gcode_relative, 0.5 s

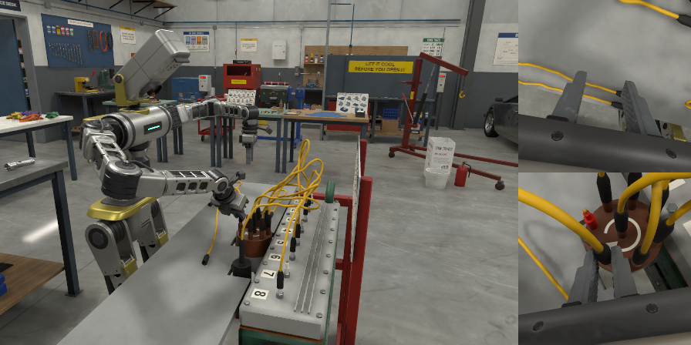R 453 -45 107, 15 63 -76, 97 -23 0, 16. L 363 358 197, 0 0 -100, 11 -99 0, 41. Base. Camera 830 -1159 610, -26 92 -28, 96 27 2

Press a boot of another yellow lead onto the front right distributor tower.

T1 G91 G1 X0.1 Y-0.3 Z-18.3 A0.0 B0.0 C0.0 S0.0
